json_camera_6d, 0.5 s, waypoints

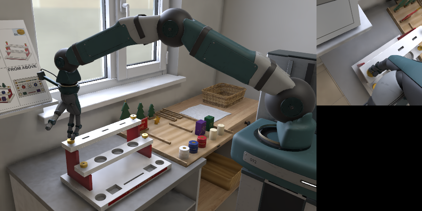R -321 86 914, -31 92 -22, 33 33 88, 96, tips 15 -12 123, 24 106 124, 6 105 126. Base. Camera 1439, 3 -94 -35
{"arm": {"position": [-0.321, 0.086, 0.914], "rotation": [-0.889, -0.202, 0.412, 0.335, 0.328, 0.883], "gripper": 0.096, "thumb": [0.015, -0.012, 0.123], "index": [0.024, 0.106, 0.124], "middle": [0.006, 0.105, 0.126]}, "base": [0.000, 0.000, 0.000]}

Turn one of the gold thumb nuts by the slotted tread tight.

{"arm": {"position": [-0.342, 0.086, 0.936], "rotation": [-0.344, -0.342, 0.875, 0.726, 0.493, 0.479], "gripper": 0.096, "thumb": [0.015, -0.012, 0.124], "index": [0.024, 0.105, 0.125], "middle": [0.006, 0.117, 0.124]}, "base": [0.000, 0.000, 0.001]}
